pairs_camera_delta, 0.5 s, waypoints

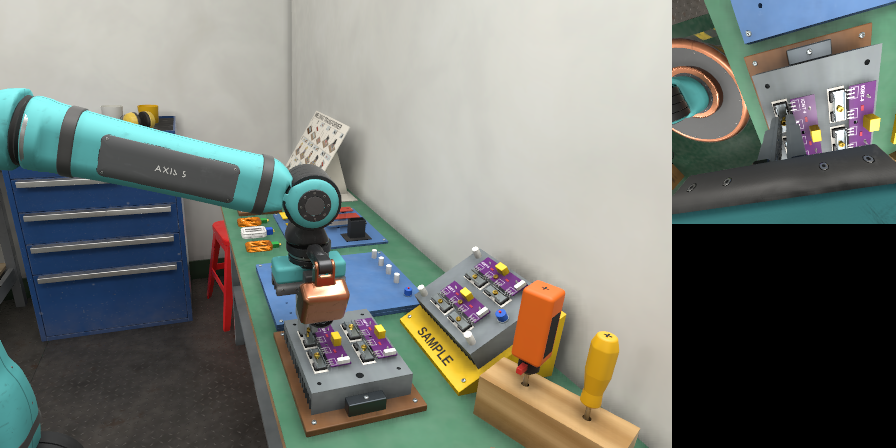R -47 167 769, -3 93 36, 95 -8 29, 8. Base. Camera 497, 3 -93 -36

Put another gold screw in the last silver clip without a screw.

position x=-1 y=+6 z=+1 grip=-3 | base forward=+0 left=+0 turn_left=+0.0
